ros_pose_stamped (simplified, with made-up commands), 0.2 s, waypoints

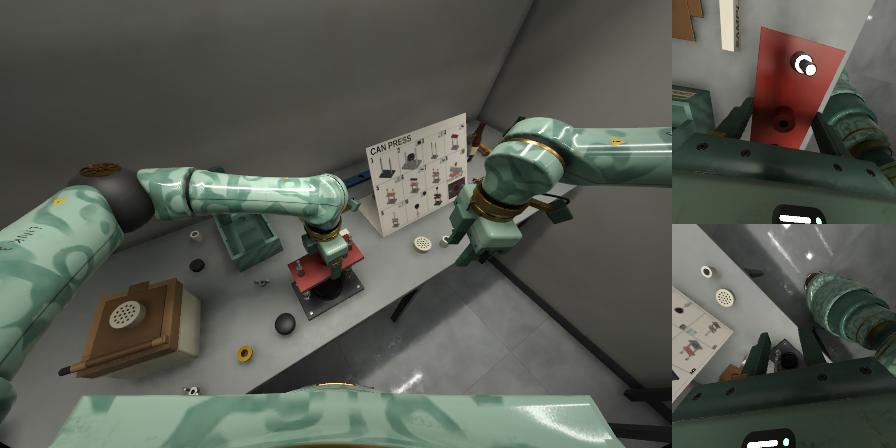R 360 -238 1049, -1 0 -100, -100 1 1, 39. L 399 24 941, 0 0 -100, -86 -51 0, 80. Base. Head 0 52. Camera 122 0 1428, 62 0 -78, 0 -100 0
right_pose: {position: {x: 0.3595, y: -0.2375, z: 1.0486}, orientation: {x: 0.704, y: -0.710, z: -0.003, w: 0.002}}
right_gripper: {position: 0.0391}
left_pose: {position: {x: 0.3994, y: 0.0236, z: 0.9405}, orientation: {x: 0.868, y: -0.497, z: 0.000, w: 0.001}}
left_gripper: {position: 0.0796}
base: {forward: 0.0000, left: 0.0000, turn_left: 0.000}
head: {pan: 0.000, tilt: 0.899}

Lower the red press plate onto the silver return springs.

right_pose: {position: {x: 0.3596, y: -0.2373, z: 1.0486}, orientation: {x: 0.704, y: -0.710, z: -0.003, w: 0.003}}
left_pose: {position: {x: 0.3997, y: 0.0246, z: 0.9401}, orientation: {x: 0.870, y: -0.493, z: 0.006, w: 0.002}}
left_gripper: {position: 0.0956}
base: {forward: -0.0001, left: 0.0000, turn_left: 0.000}
